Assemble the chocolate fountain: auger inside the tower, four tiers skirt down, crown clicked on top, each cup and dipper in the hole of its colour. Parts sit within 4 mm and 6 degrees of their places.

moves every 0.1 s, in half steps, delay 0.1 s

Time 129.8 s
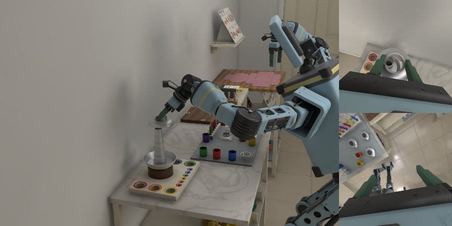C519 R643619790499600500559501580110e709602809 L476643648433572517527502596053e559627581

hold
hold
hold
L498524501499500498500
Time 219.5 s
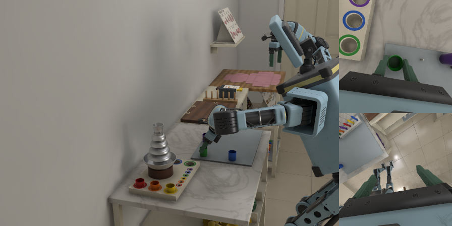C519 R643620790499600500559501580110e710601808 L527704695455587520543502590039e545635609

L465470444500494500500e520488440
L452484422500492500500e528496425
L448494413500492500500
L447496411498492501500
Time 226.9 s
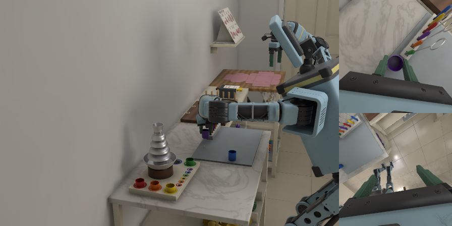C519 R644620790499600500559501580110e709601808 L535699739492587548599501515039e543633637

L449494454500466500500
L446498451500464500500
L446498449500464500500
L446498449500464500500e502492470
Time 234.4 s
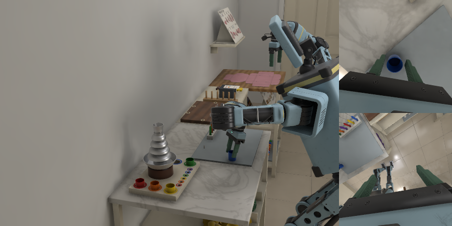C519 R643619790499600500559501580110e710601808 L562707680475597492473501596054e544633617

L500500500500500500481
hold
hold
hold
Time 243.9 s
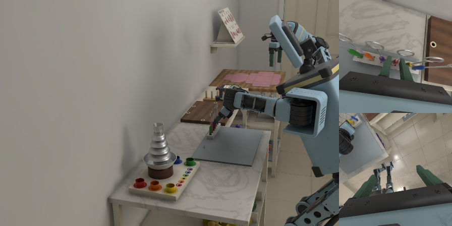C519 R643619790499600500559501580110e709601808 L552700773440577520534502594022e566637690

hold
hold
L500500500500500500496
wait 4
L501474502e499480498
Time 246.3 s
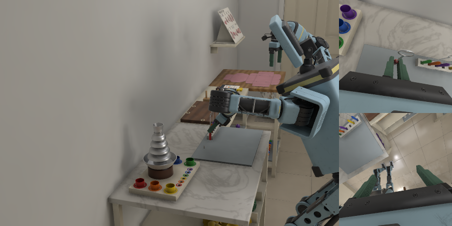C519 R644619790499600500559501580110e710601808 L538689715440577523537502593011e544622637

L458498400498502501500e510502378
L458496400e522502381
Re501496498 L458496400e531510378
Re496506501 L458498400500500500500e541520378
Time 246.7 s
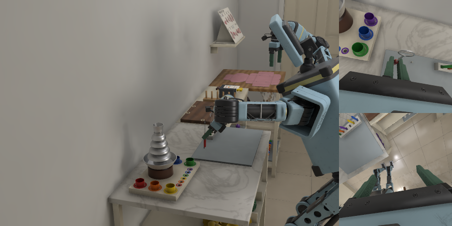C519 R643619790499600500559501580110e710600808 L529689692441577523538502592011e546624611

L460498399500502500500e553526382
L458496398e564528385
L458498400e568534397
L458498398
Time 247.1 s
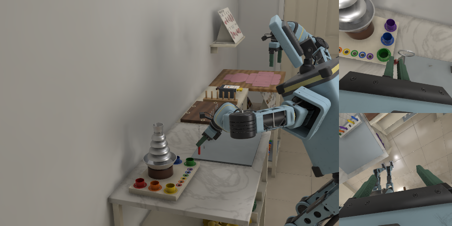C519 R643620790499600500559501580110e709601808 L521688673441577523539502592011e557629585

L458496400501502502500
L456498398
L454500401
L453504401e564536456
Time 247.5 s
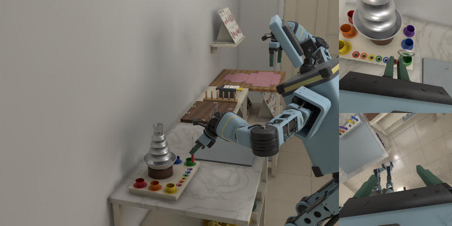C519 R644619790499600500559501580110e709601808 L510688648441577524540502592011e573638566

L450504400
L447508403500502500500
L448512409
L454518428e515510494
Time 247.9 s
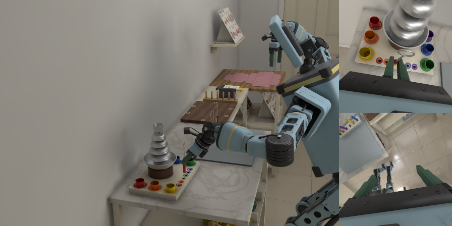C519 R644619790499600500559501580110e709601808 L499690627442577525541502591011e585643559

L463522452
L477516478499500502500
L491506492
hold
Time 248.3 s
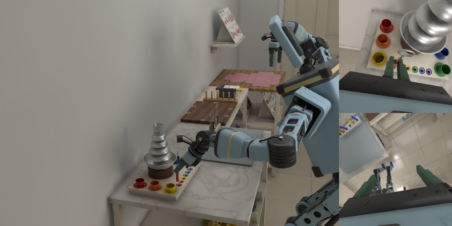C519 R643619790499600500559501580110e709601808 L493693618441577524541503591011e587644558

hold
L506514500501500498500
L510526499
L508526498
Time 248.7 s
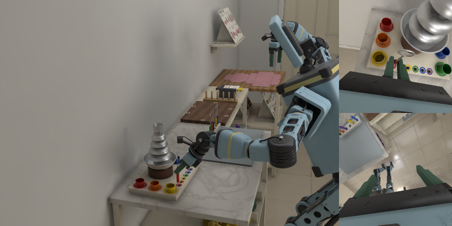C519 R643620790499600500559501580110e709601808 L494695618442578525541502591011e587644558

L504522499
L500522500
L500524500
L500520500
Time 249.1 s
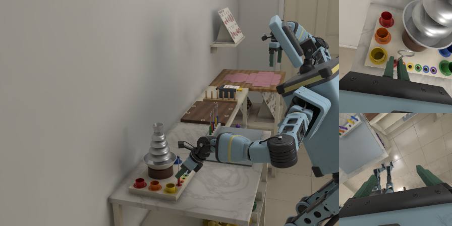C519 R643619790499600500559501580110e709601808 L494700617442578525541502591011e587644558

L500512500
L500506500
hold
hold
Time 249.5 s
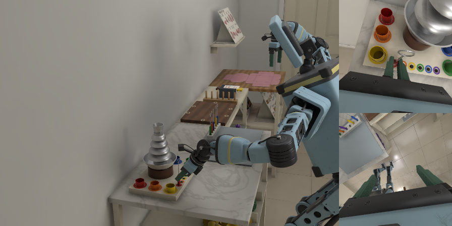C519 R644619790499600500559501580110e709601808 L494703617442577525541502591011e587644558

L500500500500500500515
L500500500500500500507
hold
hold
hold
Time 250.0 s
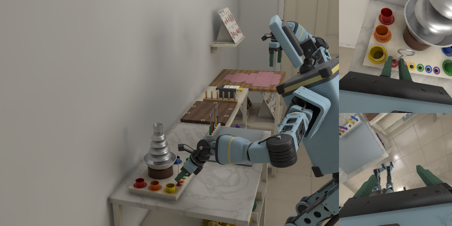C519 R643619790499600500559501580110e709601808 L494703617442577525541502591018e587644558

hold
L522486491500500500505e528514488
L547474488e550526479
L553474510
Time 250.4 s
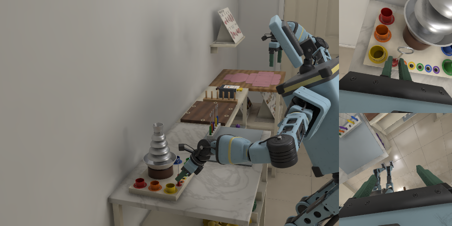C519 R643620790499600500559501580110e709601808 L496702617442578525541502591019e589645557

L549480540
L543488571500498500500
L540492593
L539494599501498502500
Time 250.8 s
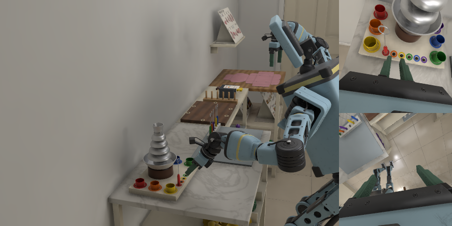C519 R644619790499600500559501580110e709601808 L507697624441577525541502591023e593647555

L539494599501496502500
L540494601
L540494601500498500500
L540494601500498500500
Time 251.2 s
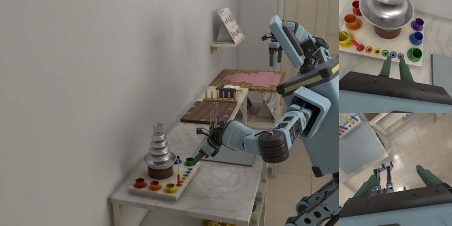C519 R644619790499600500559501580110e709601808 L515695646440576523539502592023e578640563

L542494600502498499500
L542494600502496501500
L541496598
L540494601500498500500
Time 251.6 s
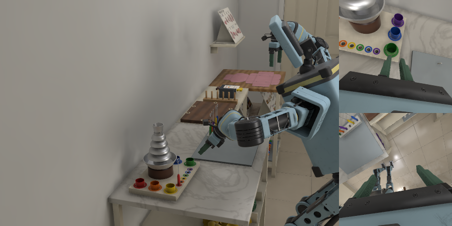C519 R643619790499600500559501580110e709601808 L524694668438575523537502593023e560633581

L539494599500498500500
L539494599501498502500e453482630
L539494599500498500500e464484627
L538492601500498500500e475490628
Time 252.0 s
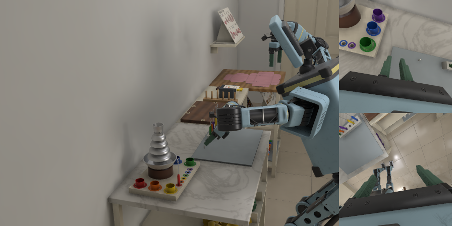C519 R643619790499600500559501580110e709601808 L533693690437575522535502594023e546629607

L539494599500496500500e487494627
L542492600501498502500e497498624
L540490603501498502500e506496619
L541498598e515502614
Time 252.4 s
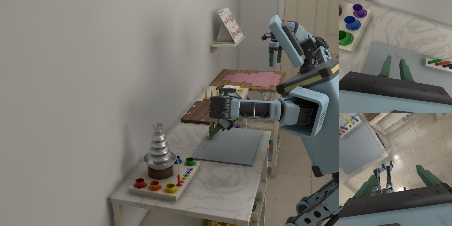C519 R643619790499600500559501580110e709601808 L542691712436574521533502594023e543627635

L539492599501498502500e524504612
L539494599501498502500e531504608
L540492601502498501500e538504603
L536494596502498501500e538508589
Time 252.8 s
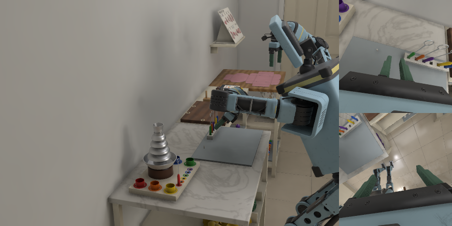C519 R643619790499600500559501580110e709601808 L550690734435573519531503595023e548628660

L529500585e539510576
L506514565
L485524542
L482520518500500500500
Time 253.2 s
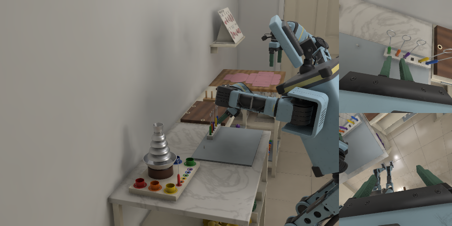C519 R644619790499600500559501580110e709601808 L556690752434573519530502595023e556630676

hold
L500500500
hold
L498502501
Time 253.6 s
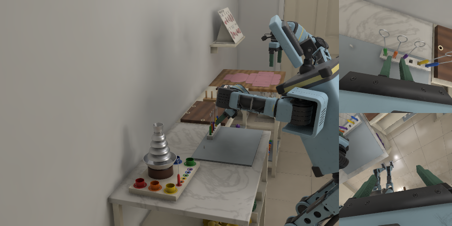C519 R643619790499600500559501580110e709601808 L554692755434573519530502595023e557632678

L487512504
L474522505
L471528506
L471528508501498502500
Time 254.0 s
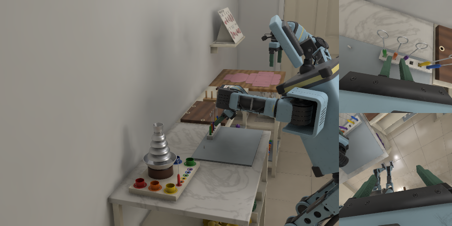C519 R644619790499600500559501580110e709601808 L551695755434573519530502595023e556633677

L477522507
L485514504
L492506502
hold
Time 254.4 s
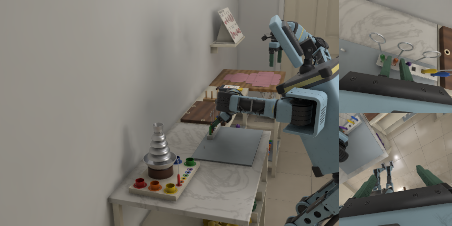C519 R643620790499600500559501580110e709601808 L546700757433572518529502596023e557637678

hold
L500500500500500500486
L500500500
hold
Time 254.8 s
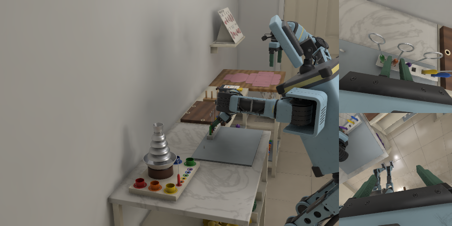C519 R643619790499600500559501580110e709601808 L546700757433572518529502596014e557637677

L500500500500500500496
hold
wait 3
L500474500e499476498
L502448499
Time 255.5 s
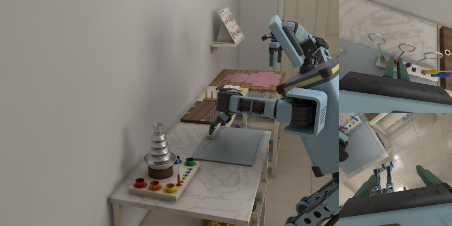C519 R643620790499600500559501580110e709601808 L546700757433572518529502596010e557637678

L513442494
L522454483
L527474463500502500500
L526494445
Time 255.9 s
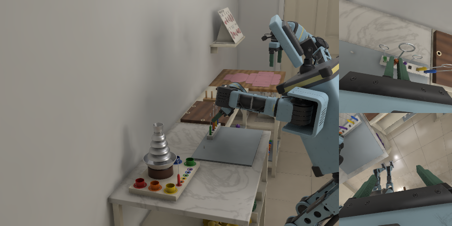C519 R644620790499600500559501580110e709601808 L548689755433572519529502596010e556630676

L502504422e471488444
L473502408e461486418
L461500401500502500500e461488401
L458502398e468490399
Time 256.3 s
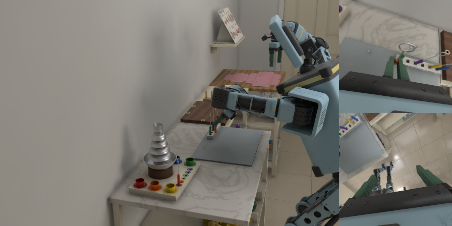C519 R643620790499600499559501580110e709601808 L548689737434572520530502595010e549628663

L458498400
L458502400
L458500400498502501500e489496384
L458500400e499494384
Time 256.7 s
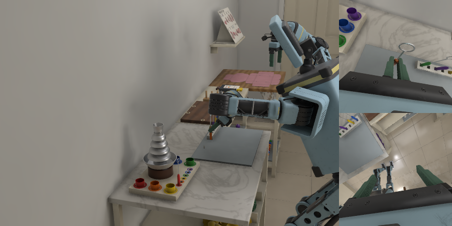C519 R643620790499600500559501580110e709601808 L539689715434572521531502595010e543627640

L460500399500502500500e508498379
L461500401
L460502397
L456496400500502500500
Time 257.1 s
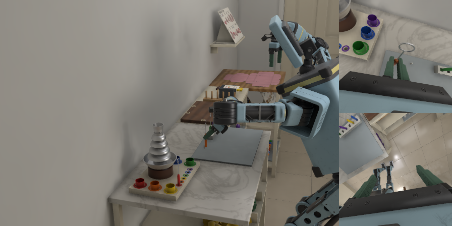C519 R643620790499600500559501580110e709602809 L530689693434572521533502594010e545627613

L458500400e551516375
L458498400e560518385
L459500402e569526392
L458500400501502502500
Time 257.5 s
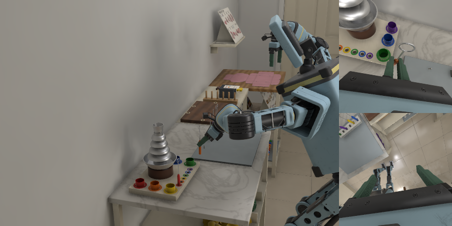C519 R643620790499600500559501580110e709601808 L521688671435573522534502594010e556630586

L458500398
L458500400
L456502400e580530437
L453504403498502501500e570532453
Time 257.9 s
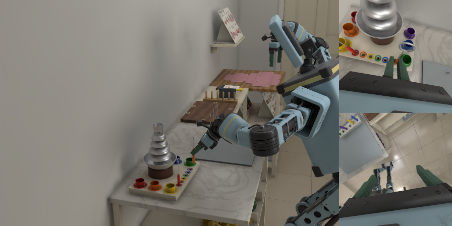C519 R643620790499600500559501580110e709601808 L512689649435573523535502594010e573637566

L449510404
L449514411
L455520430501500502500
L462524455
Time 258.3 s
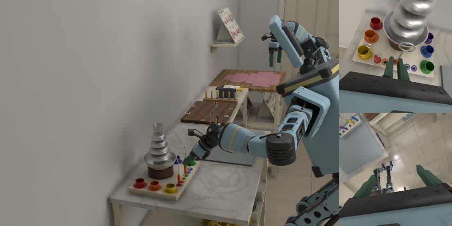C519 R643619790499600500559501580110e709601808 L501691629435573523536503593010e586642558

L479518477
hold
hold
hold
L500508500
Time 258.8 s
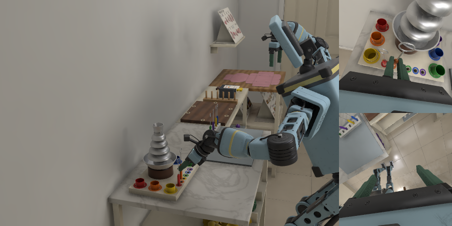C519 R643619790499600500559501580110e709601808 L497694624435572523536503593010e587642558

L500516500501500498500
L500520500
L500520500e500504500
L500522500e500506500
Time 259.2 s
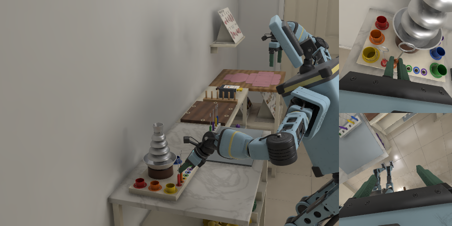C519 R643619790499600500559501580110e709601808 L497697624436573523536502593010e587642558

L500524500
L500522500
L500514500
hold
